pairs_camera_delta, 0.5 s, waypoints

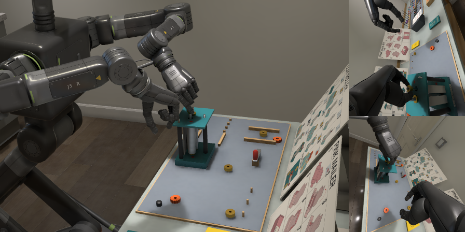R -31 27 1238, 6 89 45, 86 -27 44, 14, tips 15 26 124, 15 67 125, 6 43 74, -10 40 66, -22 39 60. L 44 -23 1453, 47 75 47, -29 -38 88, 7, tips 15 -32 124, 15 -61 125, 7 -45 62, -10 -43 56, -22 -42 51. Base. Camera 821, -6 -89 -45

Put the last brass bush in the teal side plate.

R: position x=+0 y=+0 z=+0 grip=+1 thumb thumb_x=+0 thumb_y=+0 thumb_z=+0 index index_x=+0 index_y=-1 index_z=+0 middle middle_x=+0 middle_y=+0 middle_z=+0 ring ring_x=+0 ring_y=+0 ring_z=+0 little little_x=+0 little_y=+0 little_z=+0 | L: position x=+2 y=+17 z=+8 rotation rx=-0.1 ry=+0.0 rz=+0.0 grip=-7 thumb thumb_x=+1 thumb_y=-11 thumb_z=-3 index index_x=+2 index_y=+11 index_z=-4 middle middle_x=+0 middle_y=+0 middle_z=+0 ring ring_x=+0 ring_y=+0 ring_z=+0 little little_x=+0 little_y=+0 little_z=+0 | base forward=+0 left=+0 turn_left=+0.0
